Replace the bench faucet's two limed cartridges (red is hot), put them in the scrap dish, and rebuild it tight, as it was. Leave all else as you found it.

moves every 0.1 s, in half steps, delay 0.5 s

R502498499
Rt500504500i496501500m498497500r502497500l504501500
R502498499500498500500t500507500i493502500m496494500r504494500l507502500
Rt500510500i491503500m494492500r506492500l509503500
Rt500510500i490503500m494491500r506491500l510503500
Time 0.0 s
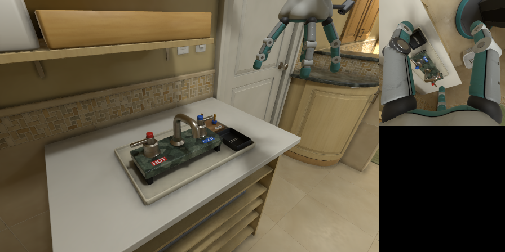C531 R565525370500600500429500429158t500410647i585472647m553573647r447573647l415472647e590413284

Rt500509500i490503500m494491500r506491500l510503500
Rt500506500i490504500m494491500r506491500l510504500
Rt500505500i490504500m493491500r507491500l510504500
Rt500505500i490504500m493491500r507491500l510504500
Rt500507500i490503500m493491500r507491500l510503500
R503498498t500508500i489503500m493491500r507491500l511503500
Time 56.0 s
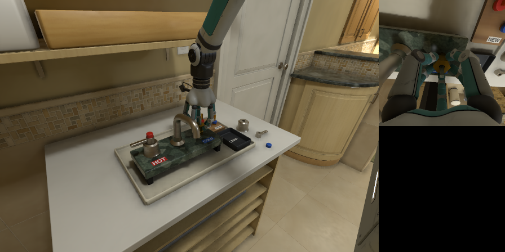C531 R512589404500600500599500483033t500475647i525492648m514520647r486519648l478492648e548449348

R502496499500392500500t500519489i471507483m486477484r517479483l525510483
R502496499500390500500t500520488i470507481m485476482r518478482l526510482
R502496499500390500500t500520489
R502496499500390500500
R502496499500390500500
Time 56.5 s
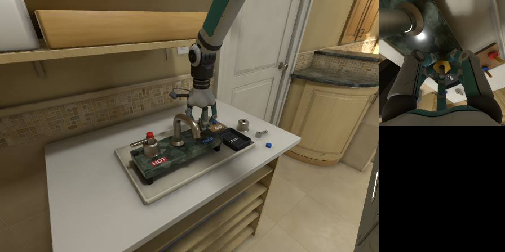C531 R512589404500600500577500564029t500477646i524493646m513519646r487517646l480492646e548449348

R502496499500392500500
R502496499500392500500
R502496499500390500500
R502496499500390500500
R502496499500392500500
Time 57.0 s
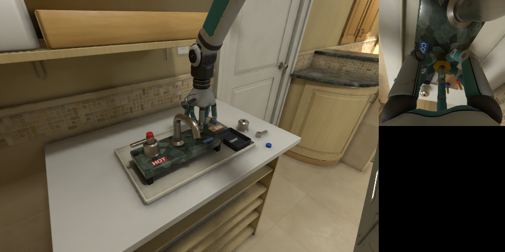C531 R512589404500600500487500599029t500477646i524493646m513519646r487517646l480493646e548449347

R502496499500392500500
R502494499500390500500
R502494499502390499500i469506481m486475482r519478482l526510483
R502494499502392499500
R503494498500392500500
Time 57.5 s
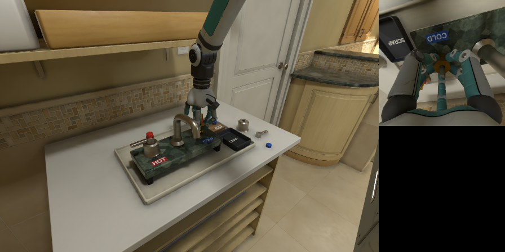C531 R512589404500600500410500543029t500477646i524493646m513519646r487517646l480493646e549449348

R503494498500390500500i470506482l526509483
R503492498500390500500
R503492498500392500500
R503492498500392500500
R504492499500394500500
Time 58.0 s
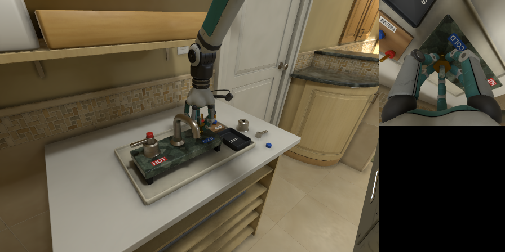C531 R512589404500600500415500448029t500477646i524493646m513519646r487517646l480493646e548449347

R504492499500416500500
R502498499500442500500
R502498499500470500500
hold
hold
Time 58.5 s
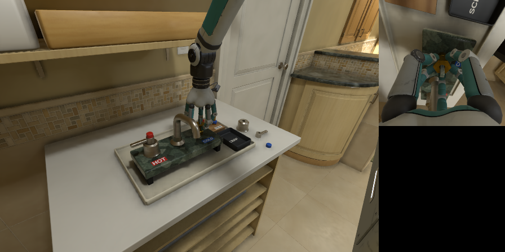C531 R512588404500600500498500400029t500477646i524492646m514518646r488517646l480493646e548449347

Rt501520489r517479483l525508484
R502496499t501518490i472506484m487478485r515481485l523507486
R502480499t501515492i476505487m489482488r513485489l518505490
R502458499t501512494i480504490m491484491r510488492l515504493
R506434501t501511495i482503491m492487492r509490493l512504494
R512420507500504500500t501509495i483503492m493488493r507491494l510503495
R535426527498512501500t501509496i485503493m494489494r506493495l509503495
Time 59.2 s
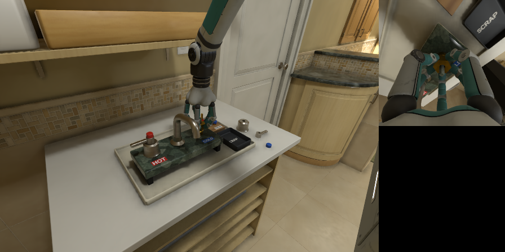C531 R512588404501600500534500406029t500477646i524492646m514518646r488518646l480493646e549449347

R560446546498520501500t501508496i486503494m494490495r506493496l508502496
R577476564500528500500t501508497m495491495r505494497l507502497
R581502571500534500500t501508497i487502494
R581524574500538500500t501507497r505495497l507502497
R575536575500542500500t501507497m495491496
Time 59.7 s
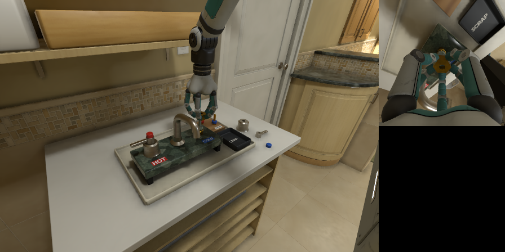C531 R513576405500600500532500405030t500476646i525492647m514518646r488518646l479493646e552441343

R567546575502544499500t501507497l507501497
R561550577502544499500
R553552580502544499500t501507497i488502495m496492496r504495497l506501497
R548554583502544499500t501507497
R542560580502542499500t501507497
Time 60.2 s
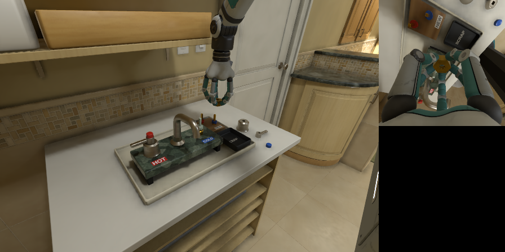C531 R531571421500600500506500400030t500476647i525492647m514519646r487518646l479493647e562443349

R536566575501538502500t501507497
R526576564503534501500
R521580549502528499500
R510574529502520499500
R504562514503514501500
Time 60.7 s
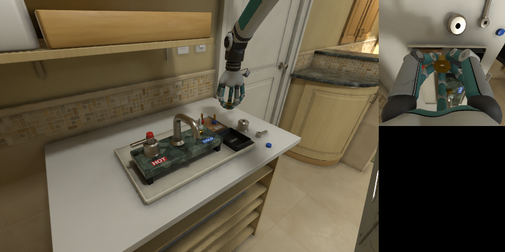C531 R547585443500600499466500406031t500476647i525492647m514519646r487518646l479492646e568462363

R502544503
R501528497
R499512498
hold
R501500497500500500500
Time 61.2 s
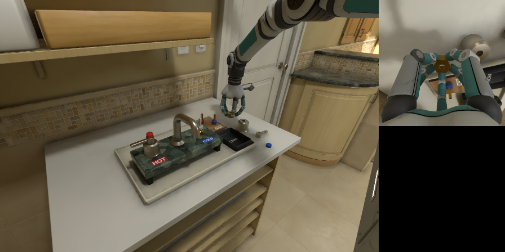C531 R553605459500600499441499419031t500476647i525492647m514519646r487518646l479492646e571492372

hold
Rt501505497i491502496m497494497r503497498l505500498
Rt500502499i497501499m499498499r501499499l502500499
R499498496500498500500t500499500i501500500m501500500r500501500l499500500
R499498496m501500500
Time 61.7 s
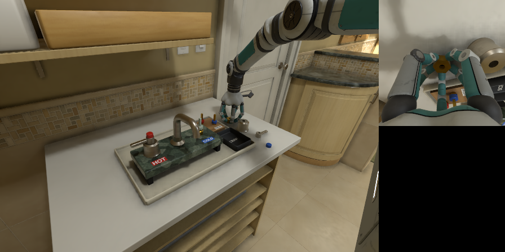C531 R554612459500600500438500421031t500476647i525492647m514519646r487518646l479492646e571500372

Rt500499500i501499500m501500500r500501500l499500500
R501498497t500499500m501501500r499501500
R501494497t500497500i502499500m502503500r498502500l497499500
R501480497500502500500t500493500i506498500m504506500r495506500l493498500
R499458496500506500500t500494500i505498500m503505500l493498500
R494432480500514500500t500497500i503499500
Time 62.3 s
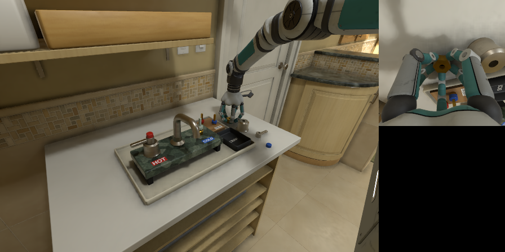C531 R554612459500600500439500421033t500475647i526492647m515520646r486519647l478492647e571500372

R486414461500522500500i500500499
R478410442500530500500i499500500r499501500
R474418429500538500500
R465426420500544500500
R459434417500548500500
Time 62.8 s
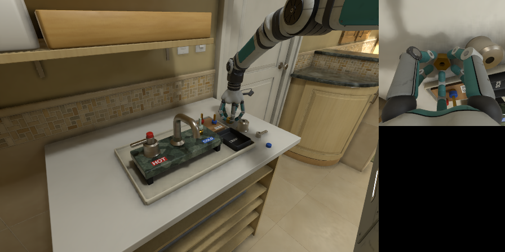C531 R554609459500600500437500422045t500468647i531490647m518524646r483523646l472490646e571495372

R450442415498550501500
R444448417497552499500
R435456421497554499500
R429464423498552501500
R424472426498550501500
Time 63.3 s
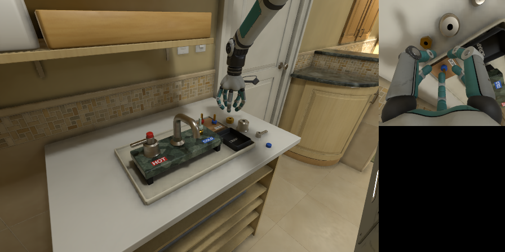C531 R548588444500600501417500444048t500468647i531490647m519526647r481526647l470490647e568464364

R423480424500548500500
R425498428500544500500
R434516434498538501500
R453542452498530501500
R474558472498522501500
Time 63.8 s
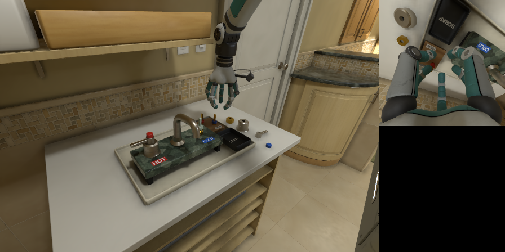C531 R532575423500600500401500488048t500468647i531490647m519526647r481526647l470490647e561446351

R491554487498512501500
R498534497500506500500
R502514499
hold
hold
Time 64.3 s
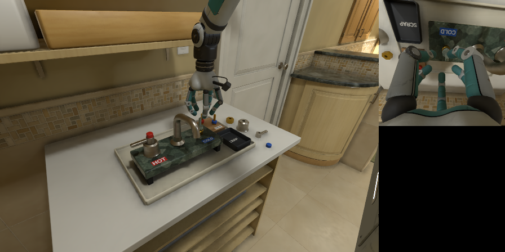C531 R513577406500600501403500526048t500468647i531490647m519526647r481526647l470490647e552443344

R503498501
hold
hold
hold
R502506499t500504500i496502500m498497500r502497500l503501500
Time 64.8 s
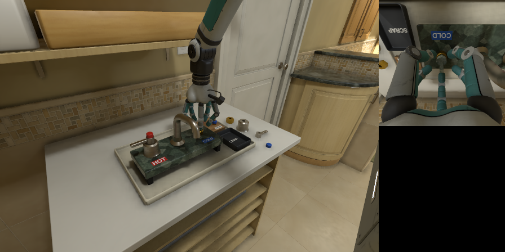C531 R512586404501600500405501532048t500468647i531490647m519526647r481526647l470490647e549447346

R502514499t500505500i495502500m497496500r503496500l504502500
R502518499t500505500i495502500l504502500
R503516501t500505500i494502500m497496500r503496500l505502500
R504510499t500505500i494502500m497496500r503496500l505502500
R503506498t500505500i494502500m497496500r503496500l505502500
Rt500505500i494502500m497496500r503496500l505502500
Rt500505500i494502500m497496500r503496500l505502500
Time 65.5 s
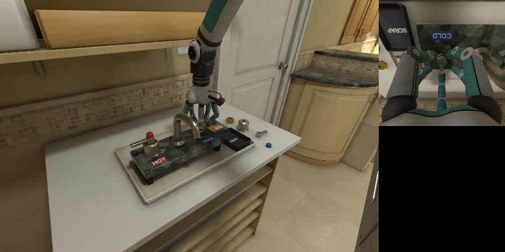C531 R512587404500600500405500532043t500471647i528491647m518524647r482524647l472490647e549448347

Rt500505500i494502500m497496500r503496500l505501500
Rt500505500i494502499m497496500r503496500l505501500
Rt500501500i499500499m497496500r504495500l505501500
Rt500506497i490503495m495493496r505493496l508503496
Rt500518489i474509483m485480484r515480484l523508484
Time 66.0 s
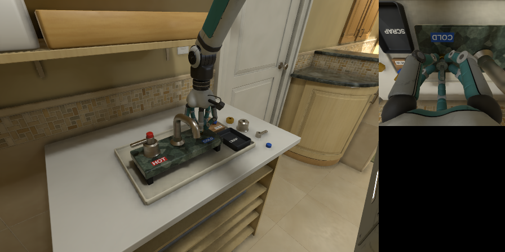C531 R512590404500600500405500532029t500478647i520493647m514519647r486518647l478493647e548450348

Rt500524485i467511476m481475477r519475477l530510477
Rr518476478l529510478
Rt500522486m482476479l528509479
R500494500t500521486
R500486500
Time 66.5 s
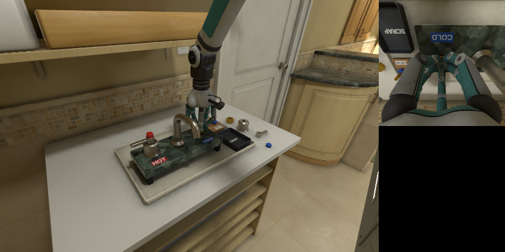C531 R512590404500600500405500532021t500482647i518494648m511515648r489515648l483494648e548450348

R503472501501500502500t500523485i468511475m481475477r519475477l529510477
R504448499t500525483i464512471m479472473r521472473l532511474
R513430501t500528480i461513466m477470469r523470468l535512469
R539432505t500529479i460513464m476468467r524469466l537512467
R570452508t500524484i466512472m480473474r521473474l531511475
R592482511t500523484i466512473m480473475r520474475l530510476
R602508511t500526481i463513468m478471470r522471471l533512472
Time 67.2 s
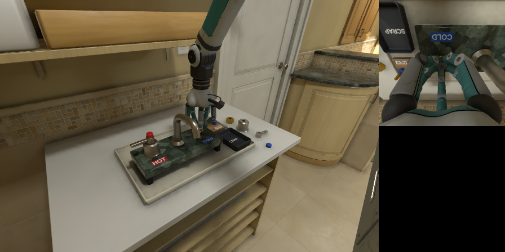C531 R512589404500600500405500532018t500484646i516494647m511514646r489514646l484495646e549449347

R602532509t500525482i464512470m478472472r522472472l532511473
R595546509t500520487i469510477m482476479r519477479l527509480
R581560506t500522486i468511475m481475477r520475477l529510478
R568564505t500524484i464512471m479472473r522472473l532511475
R547560502t500527481i462513466m477469468r523469468l535512470
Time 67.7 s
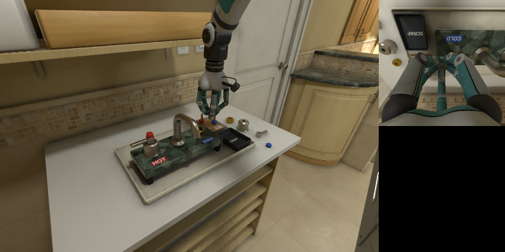C531 R525576406500600501405499532018t500484646i516495647m511514646r489514646l484495646e558439344

R530552502t500528479i460514464m476468466r524468466l536512468
R514538500
R506526498t500523484i466512472m479473474r521473474l531510476
R501512497500500500500t500520488i470510478m481476479r519476479l527509481
Ri469510477m481476478
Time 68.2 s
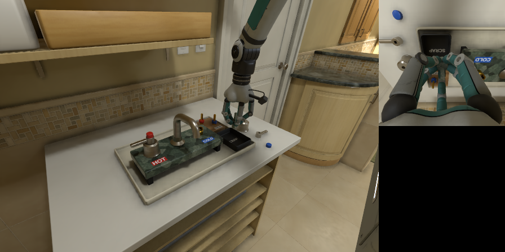C531 R548589408499600500405500532018t500484646i516495647m511514646r490514646l484495646e567443352

hold
hold
hold
hold
hold
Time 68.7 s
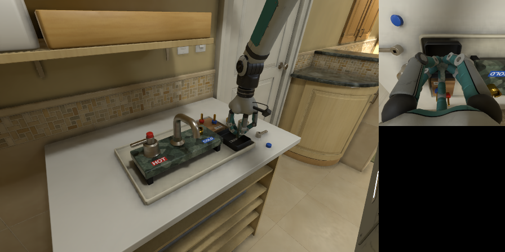C531 R552599409500600500405500532018t500484646i516495647m511514646r489514646l484495646e567450356

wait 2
R501502497t500516491i476509484m485481485r516482485l521508486
R501508497t500512493i481508488m488485488r513486489l516506490
R501516497t500510495i484507490m490488491r511489491l513505492
R502520496t500508496i487506492m491490493r509490493l510504494
R502522496t500506497i488505494m493491494r508492494l509503496
R502520499t500505497i490504494m494492494l507502496
R502518499t500505498i491504495m494493495r507493495l507502497
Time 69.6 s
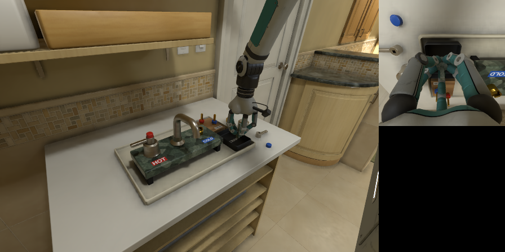C531 R552599409500600500405500532019t500484646i516494647m511514646r489514646l484495646e567450357

R502512499t500504498r506494496l506502497
Ri492503496m495494496l505502497
Rr506495496
Rt500504498
Rm495494497l505502498
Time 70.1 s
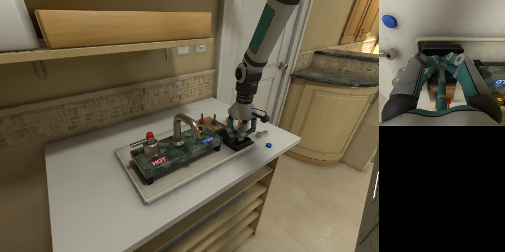C531 R552605408500600500405500532020t500483646i516495647m511515646r489515647l483495646e567454359

Rt500502499i494502498m497496498r504496498l503501499
Rt500501499i498501499m499498499r501499499l501500499
R501500497500498500500t500499500i501500500m500500499r499500500l500500499
Rm500501500l499500500
Rt500499500i501500500m501501500r500501500
R502498499t500499500i501500500r500501500l499500500
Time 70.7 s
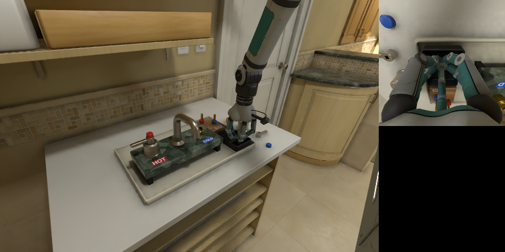C531 R552606409500600500405500532021t500483647i517495647m511515646r489516647l483495646e567455359

R502494499t500497500i503499500m502503500r499503500l497499500
R502480499t500493500i508497499m504505500r496506499l494498500
R500458500500502500500t500490500i510497499m506508500r495508500l491497500
R498428504503502501500t500489500i511496499m507509500r493509500l489496500
R492408513505502504500t500490500i509497500m506508500r495507500l490497500
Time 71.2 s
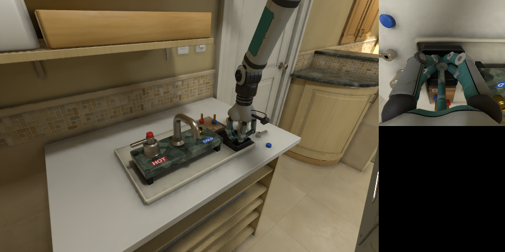C531 R552606408500600500405500531024t500481647i518494648m512517647r487517647l481494647e566455359

R477410534509500506500t500494500m503505500r497504500l494498500
R464426561510500508500m501502500
R454454582510500508500
R454478593511500509500
R454504596513500508500
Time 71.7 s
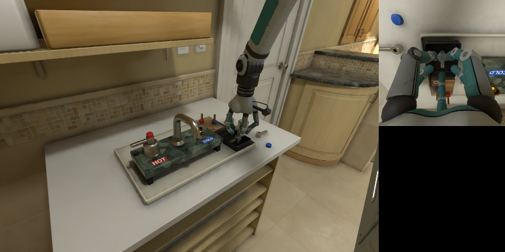C531 R551595409499600501405499532045t500470647i528491646m518525646r482525647l472491646e567449356

R455522591513500508500
R460538573509500506500
R468546553508500504500
R480542531505500504500
R492532510
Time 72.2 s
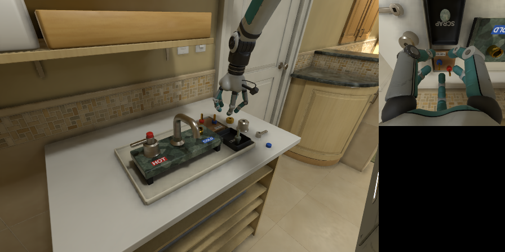C531 R540582429492599510406489531053t500466647i532490647m520528646r480528646l467490646e567446353

R500516500
R501504497503500501500
hold
hold
hold
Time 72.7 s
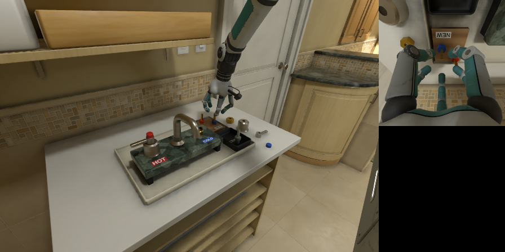C531 R532592444488598516406484531053t500466647i532490647m520528646r480528646l467490646e563461362

R502506499496500498500t500504500i496501500m498497500r502497500l503501500
R502516499492500496500t500505500i495502500m497496500r503496500l504501500
R502526499490500492500t500505500i495502500l504501500
R500532500489500491500t500505500i495502500m497496500r503496500l504501500
R500536500486500490500t500505500i495502500m497496500r503496500l504501500
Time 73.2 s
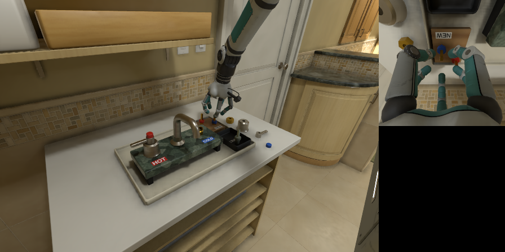C531 R531593444488598517406483530053t500466647i532490647m520528646r480528646l467490646e563463362

R500534500487500492500t500505500i495501500m497496500r503496500l504501500
R500528500490500492500t500505500i494501500m497496500r503496500l504501500
R500522500491500494500t500505500i494502500m497496500r503496500l504501500
R501514497495500496500t500505500i494502500m497496500r503496500l504501500
R501506497496500498500t500505500i494502499m497496500r503496500l504502500
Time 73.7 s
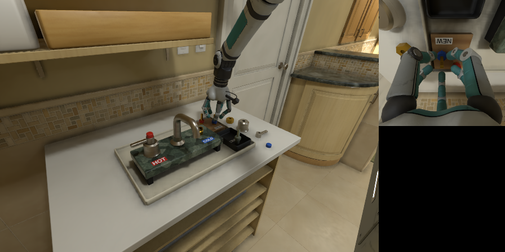C531 R532600445494599509405491531041t500472647i527492647m517524647r483523647l472491646e561470365

R501500497t500505500i494502499m497496500r503496500l505502500
Rt500505500i494502500m497496500r503496500l505502500
Rt500500499i499500500m497495500r500499500l505501500
Rt500500499i500500499m500499500r500500499l505501500
Rt500507497i491503495m496494496r506492496l507502497
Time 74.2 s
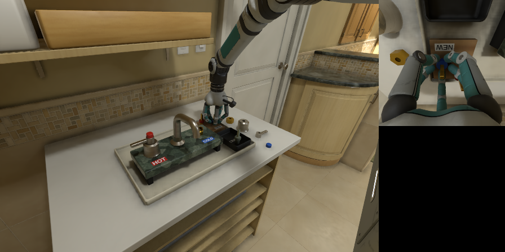C531 R532606445499600500405499532027t500480647i519494647m513518647r487518647l477492647e559482367

Rt500516493i480507488m489485489r512483489l517506490
Rt500518491i476508485m486482486r514481486l520507486
Ri477507486
R500496500t500518489i475508484m485480484r515479484l522507485
R500480500t500519488i474508482m484479482r516477482l524508483
R501462497504500502500t500521487i472509480m483477481r517475480l526509481
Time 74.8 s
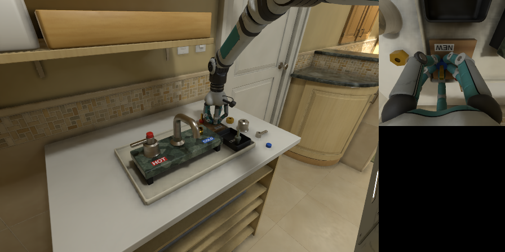C531 R532607444500600500405500532022t500482647i517494647m511515647r488516647l482494648e559483367

R499450491514500510500t500523485i469510477m481475478r519473477l529510478
R496444479523500516500t500526483i466511473m479472474r521470473l532510475
R490432453522500514500t500520487i472509480m483477481r517475480l526508481
R483422432514500510500t500519488i474509482m484479482r516476481l525508483
R475422420504500502500
